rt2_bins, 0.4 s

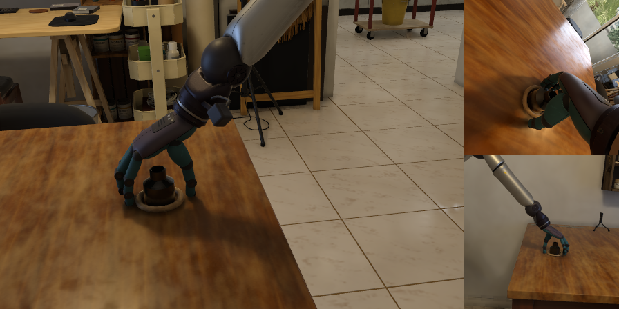R 567 438 814, 5 -4 -100, 68 74 1, 83, tips 15 -2 124, 21 96 126, 4 95 126, -12 95 121, -28 94 107. Camera 31 962 1227, 54 -73 -42, -81 -59 -2

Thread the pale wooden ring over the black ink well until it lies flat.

0 128 128 144 128 128 128 33 128 128 128 128 128 128 128 128 128 128 128 128 128 130 128
